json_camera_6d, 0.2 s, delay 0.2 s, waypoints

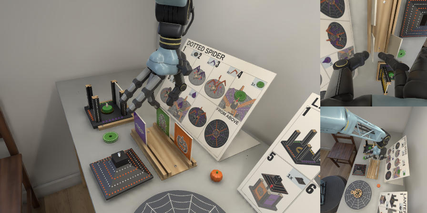R 11 -17 691, -9 87 49, -87 17 -46, 25, tips 0 -25 176, 30 125 157, 0 23 178, -30 124 157. Base. Camera 479, 3 -86 -52
{"arm": {"position": [0.011, -0.017, 0.691], "rotation": [0.479, 0.471, -0.741, -0.873, 0.170, -0.456], "gripper": 0.025, "thumb": [0.000, -0.025, 0.176], "index": [0.030, 0.125, 0.157], "middle": [0.000, 0.023, 0.178], "ring": [-0.030, 0.124, 0.157]}, "base": [0.000, 0.000, 0.000]}

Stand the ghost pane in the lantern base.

{"arm": {"position": [0.010, 0.009, 0.707], "rotation": [0.478, 0.468, -0.743, -0.874, 0.172, -0.455], "gripper": 0.025, "thumb": [0.000, -0.025, 0.176], "index": [0.030, 0.125, 0.157], "middle": [0.000, 0.023, 0.178], "ring": [-0.030, 0.125, 0.157]}, "base": [0.000, 0.000, 0.000]}
